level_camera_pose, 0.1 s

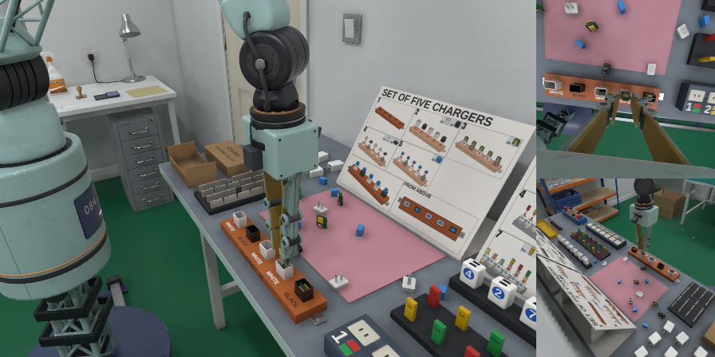R 8 441 603, 1 100 0, 47 0 -88, 27. Base. Camera 536, -2 45 89, 100 5 0
R502610401501600500547500412027 B500500500

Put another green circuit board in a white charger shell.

R502611401501600500547500412000
